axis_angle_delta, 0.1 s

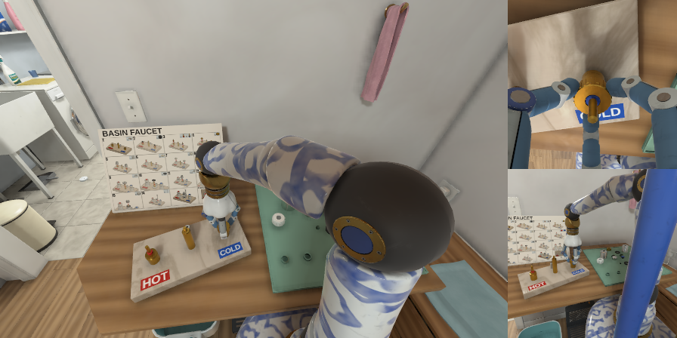R 379 183 75, 0 1 -100, -43 -90 -1, 31, tips 0 -23 147, 21 12 146, -21 10 146. Base. Camera 25 140 570, 77 -11 -62, -14 -99 0

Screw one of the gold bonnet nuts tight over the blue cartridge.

position: 0.0 -0.2 0.2; rotation: -0.46 0.06 0.89 0.6; gripper: 3.2; thumb: 0.0 -0.1 0.0; index: 0.1 0.0 0.0; middle: -0.1 0.1 0.0
base: 0.0 0.0 0.0
